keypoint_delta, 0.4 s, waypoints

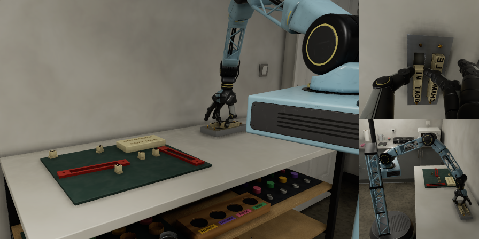R 237 332 1477, -3 100 7, -63 -7 78, 18, tips 0 -22 176, 30 101 173, 0 19 178, -30 100 173. Base. Camera 395, 0 21 98, 100 -2 0

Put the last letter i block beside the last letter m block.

R501507501491499511509501489t500504498i500500500m500494498r500500500 B500500500
